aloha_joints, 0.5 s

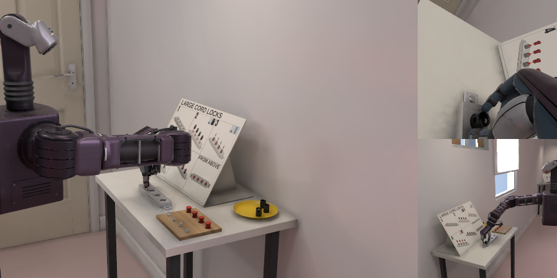R joints 84 3 -98 83 61 -51 41, 500 182 29, 1 0 -100, 64 76 0, 14, tips 13 20 105, 13 58 106, 5 37 58, -8 35 51, -18 34 47. Torso joints 575. Base. Camera -300 -1129 583, 61 75 -25, 78 -63 2
[1.462, 0.054, -1.705, 1.456, 1.056, -0.890, 0.723, 0.18, 0.013, 0.020, 0.105, 0.013, 0.058, 0.106, 0.005, 0.037, 0.058, -0.008, 0.035, 0.051, -0.018, 0.034, 0.047, 0.575, 0.000, 0.000, 0.000]

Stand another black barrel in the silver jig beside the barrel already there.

[1.485, 0.072, -1.690, 1.498, 1.054, -0.928, 0.767, 0.20, 0.013, 0.019, 0.105, 0.013, 0.060, 0.105, 0.005, 0.037, 0.061, -0.008, 0.034, 0.055, -0.018, 0.033, 0.049, 0.575, 0.000, 0.000, 0.000]
